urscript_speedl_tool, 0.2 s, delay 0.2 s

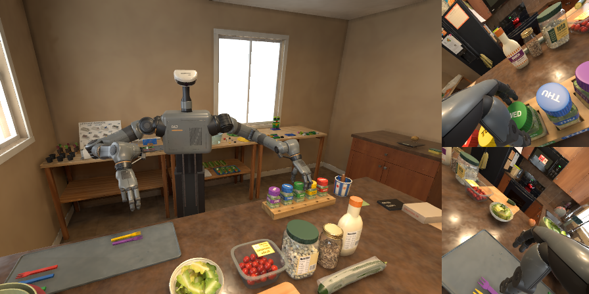R -354 497 763, 1 100 -1, 47 -1 -88, 70, tips 17 3 124, 27 90 125, 6 90 125, -13 40 67. L 447 571 1061, 0 100 0, -51 0 86, 70, tips 17 -4 124, 27 -90 125, 6 -90 125, -13 -40 67. Base. Camera 701, 0 32 95, 100 -1 0

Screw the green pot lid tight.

speedl(in_tool([0.000, 0.000, 0.000, 0.00, 0.00, 0.00]), a=5) # right
rq_move(68) # right
set_thumb([0.000, 0.000, 0.000]) # right
set_index([0.000, 0.000, 0.000]) # right
set_middle([0.000, 0.000, 0.000]) # right
set_ring([0.000, 0.000, 0.000]) # right
speedl(in_tool([0.000, 0.000, 0.000, 0.00, 0.00, 0.00]), a=5) # left
rq_move(92) # left
set_thumb([-0.005, -0.024, 0.000]) # left
set_index([-0.001, 0.024, 0.000]) # left
set_middle([0.000, 0.026, 0.000]) # left
set_ring([0.000, 0.000, 0.000]) # left
set_base([0.000, 0.000, 0.00])
